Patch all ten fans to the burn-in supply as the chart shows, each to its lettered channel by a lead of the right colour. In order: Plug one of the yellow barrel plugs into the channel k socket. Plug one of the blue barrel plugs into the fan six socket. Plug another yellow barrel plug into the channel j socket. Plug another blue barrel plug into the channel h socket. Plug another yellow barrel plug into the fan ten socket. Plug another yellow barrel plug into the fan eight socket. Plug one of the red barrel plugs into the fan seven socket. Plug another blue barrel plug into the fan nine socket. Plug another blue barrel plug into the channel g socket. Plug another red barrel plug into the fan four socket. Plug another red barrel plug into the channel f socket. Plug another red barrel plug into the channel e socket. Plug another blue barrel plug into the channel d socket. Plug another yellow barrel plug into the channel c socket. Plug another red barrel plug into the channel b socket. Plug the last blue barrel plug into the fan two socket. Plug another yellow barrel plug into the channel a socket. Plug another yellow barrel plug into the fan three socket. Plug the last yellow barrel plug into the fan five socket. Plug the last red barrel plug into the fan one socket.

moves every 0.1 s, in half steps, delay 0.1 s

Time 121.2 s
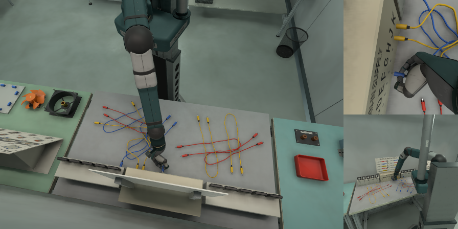C564 R491726285551551431446581520000t516535605i519555609m506545563e474603367

R496498488
R497498490
R497498490500500500500
R497498490
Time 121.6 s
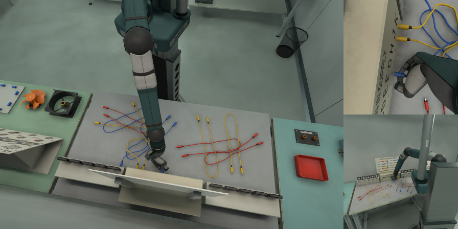C564 R490726283550552431446581522000t516535605i519555609m506545563e473605366

R499498491
hold
hold
R500498493
R499498491
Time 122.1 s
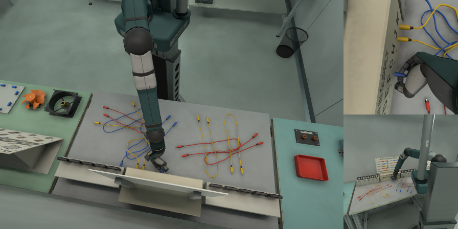C564 R490726282550552431446581522000t515536605i519555609m506545563e473605366

R501498494
R500498497
hold
R500498497
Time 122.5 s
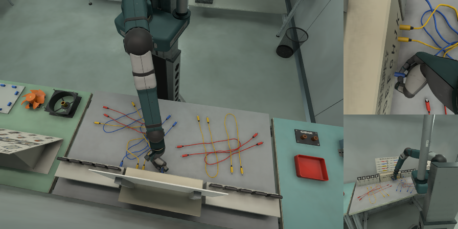C564 R490726282550552431446581522000t515536605i519555609m506545563e473605366

Rt503510496i502489493m500500502
Rt503502499i500500497m500500506
Rt502496502i499507499m500497509
Rt502495502i499508499m500499505
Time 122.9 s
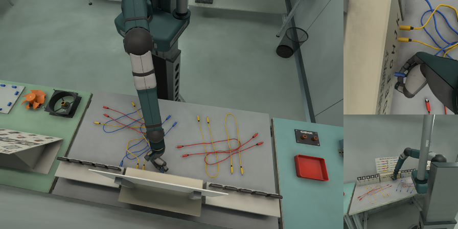C564 R490726282550552431446581522001t516535605i518558609m506544567e473605366

Rt502494502i499506499m500500504
Rt501498500m500500505
Ri500501500m500500506
Ri500499500m499501506
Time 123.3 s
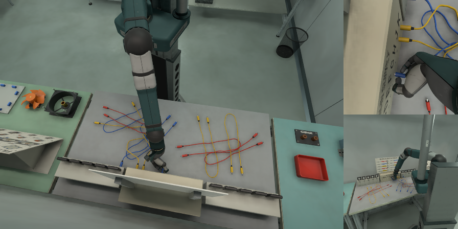C564 R490725282550552431446581522008t518530607i518564608m507542573e473605366

Rm499502505
hold
hold
hold
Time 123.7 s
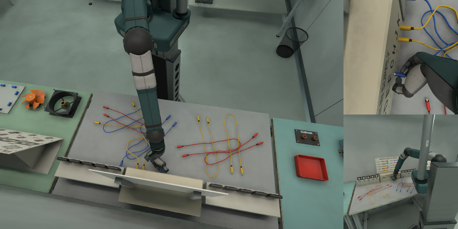C564 R490725282550552431446581522008t518530606i518564608m506543576e473605366

R495496511m500501502
R490490524t499498500i500502500
R488480535
R490472541500498500500m500500499
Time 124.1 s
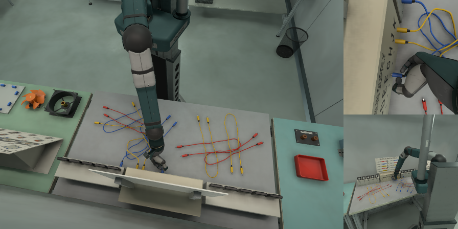C564 R488723287550552431446581522011t517529606i518565608m506544577e473599367

R497460544499488506500t500499500m500500498
R505454538498474511500
R510452527496454522500m500499498
R513456518496438530500
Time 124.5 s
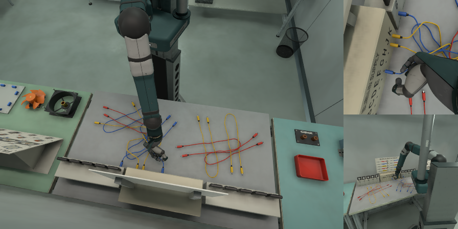C564 R489714295557556440435576509011t517528606i518566608m506544575e472587370

R512458514494430533500
R512460511493426535500
R512470506494424536500
R508482501495424538500
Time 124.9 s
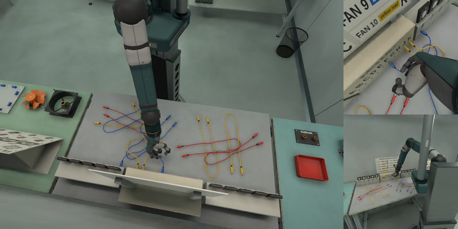C564 R491706299565570472425556466011t517528606i518566608m506543574e471580373

R505490497495422538500
R504496495494422536500
R504498495494424536500
R504496495494424536500
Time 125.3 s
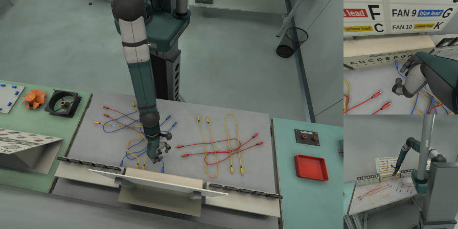C564 R491706299553585500440537429011t517528606i518566608m506543574e471579373

R505496497494422536500
R506498498494422536500
R507498500494422536500
R507498500493424535500
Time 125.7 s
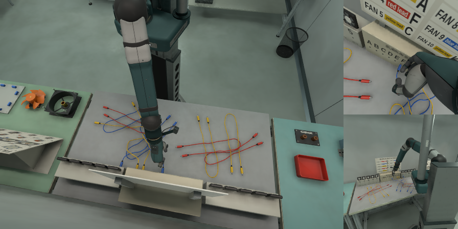C564 R491705299518597519489521403011t517528606i518566608m506543574e472581372

R506500501493424535500
R506500501493424535500
R507500503493422535500
R505500504494422536500
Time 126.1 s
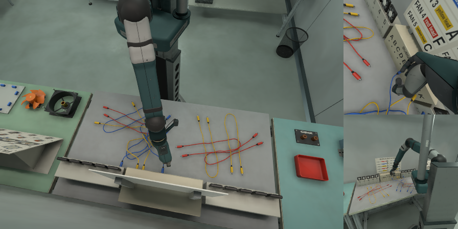C564 R491705299481597513539520410011t517528606i518566608m506543574e475581373

R504504502493424535500
R502510499493424535500
R497520490493424535500
R496528481491424536500
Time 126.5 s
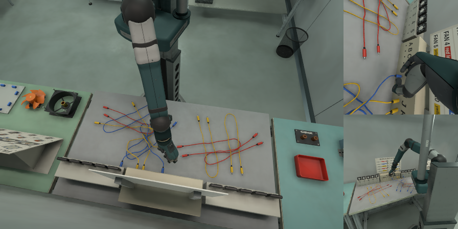C564 R490707297455589489576532443011t517528606i518566608m506543574e477583372

R494530477491430533500
R492528479494438529500
R492528479495452523500
R492530479495464518500
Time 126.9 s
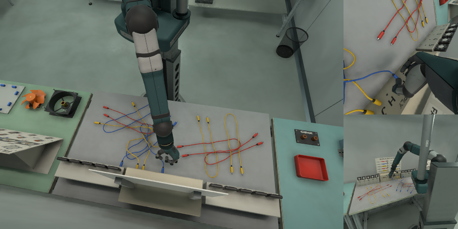C564 R489713291448577462586548480011t517528606i518566608m506543574e478591370

R492532479497478510500
R494530477498492504500i500499500
R496522481t500503499i500496499m500500499
R499514488t501505498i501495498m500500498
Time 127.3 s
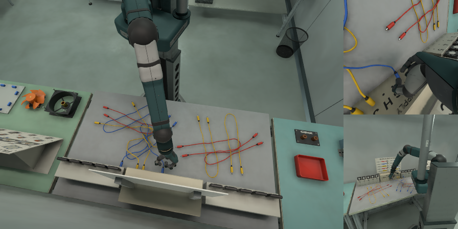C564 R487720286448573456585552487010t517529606i518565608m506543574e477599368

R499506496t500504499i500497499
Rt500499500i500501500m500501500
Rt499496501i499504501m500500502
Rt500496501
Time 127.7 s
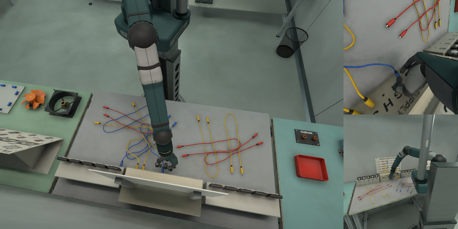C564 R487720286448573456585552487008t517530606i518564607m506544573e477600368

Rm500500501
hold
hold
R504508495496496501500
R506516491491492501500
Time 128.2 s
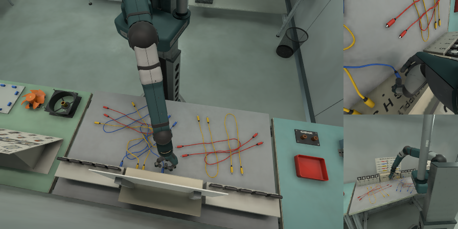C564 R487720285448573455585552487011t518528606i517566608m506543574e477600368

R503520490491494501500
R499518488493496500500
R495516489
R494510492497500500500
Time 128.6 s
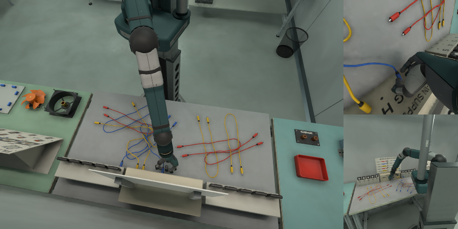C564 R488724283450570449585552487011t518528606i517566608m506543574e477604367

hold
hold
hold
Rt500505500i501495500
hold
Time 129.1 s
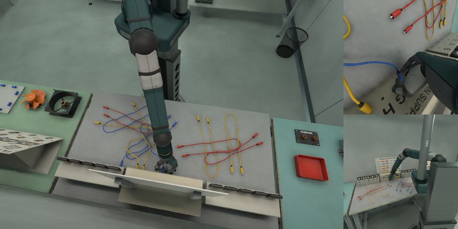C564 R487725282450569449585552487011t518528606i517566608m506543574e477606367

Ri501495500
Ri500495500
Rt500497500i500495500
Rt500496500i500495500
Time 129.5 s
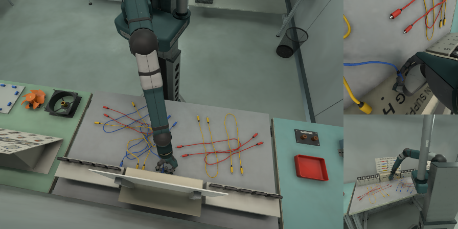C564 R487725282450569449585552487004t518533606i518559608m506543574e477606367

Ri501495500
Ri501495500
R497500500t500503499i500498498
Rt501509497i501494495m500500497
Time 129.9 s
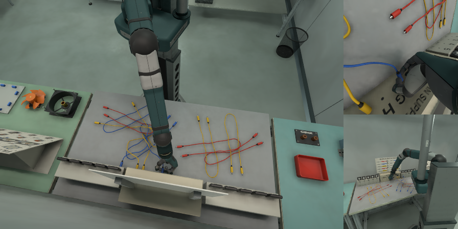C564 R487725282450569449585552487005t518529606i519555608m506543574e477606367

Rt501514494i502490492
Rt502513494i503488492m500500497
Rt501514493i503485491m500500497
Rm500500497
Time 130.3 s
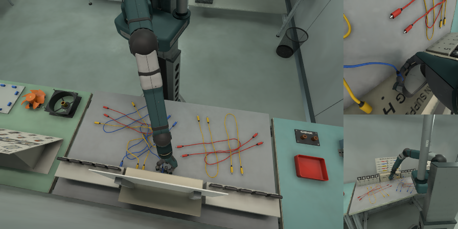C564 R487725282450569449585552487001t518533606i519556608m506544571e477606367

Rm500500497
Rm500500497
hold
Rm500500497
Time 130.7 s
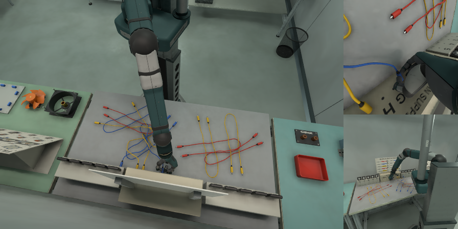C564 R487725282450569449585552487001t518534607i519556608m506544567e477606367

R500500503
R501500509m500500497
R503500515
R502500520
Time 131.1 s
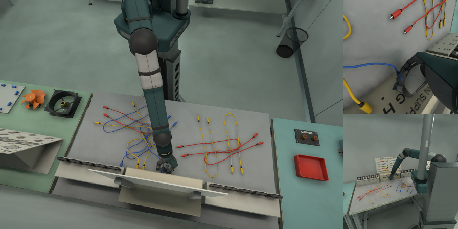C564 R487725283450570449585551487001t517534607i518556609m506544564e477605367

R503498518500498500500i504484489m500501499
R502500516
R502500513
R502500513
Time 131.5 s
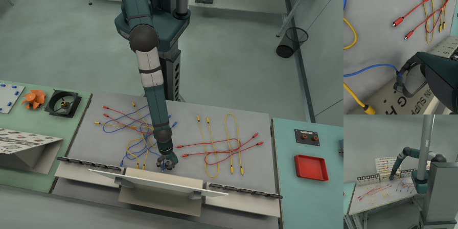C564 R488725287450570448585551488001t518534607i518556609m506545563e478602368

R503500510
hold
hold
R497500500
hold
